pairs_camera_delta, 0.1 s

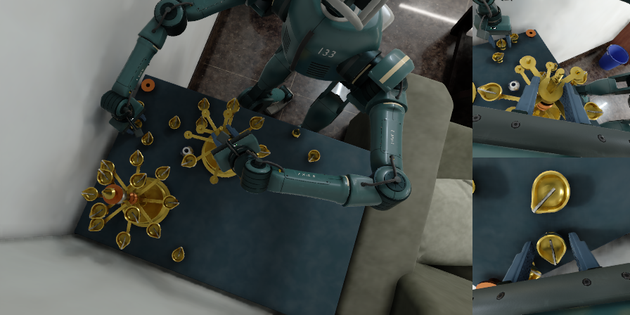R -354 -117 1139, 0 20 98, -64 76 -15, 54. L -38 -66 873, -39 -52 76, 86 -50 10, 36. Base. Camera 1120, 0 -20 -98

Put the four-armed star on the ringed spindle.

R: position x=+0 y=+0 z=-1 | L: position x=+1 y=+2 z=+10 grip=-36 | base forward=+0 left=+0 turn_left=+0.0
